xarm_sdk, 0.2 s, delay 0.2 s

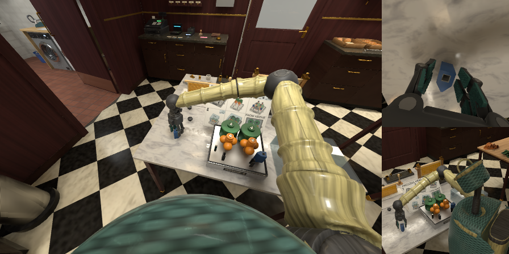R 707 30 58, 0 0 -100, -69 -73 0, 54. Base. Camera 130 -8 700, 68 -7 -73, -10 -100 0
arm.set_servo_cartesian([706.8, 30.3, 57.9, -179.9, 0.2, -43.5])
arm.set_gripper_position(407)
base.move(0.0, 0.0, 0.0)

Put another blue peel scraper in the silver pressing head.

arm.set_servo_cartesian([706.4, 29.9, 57.8, -179.8, 0.2, -43.5])
arm.set_gripper_position(103)
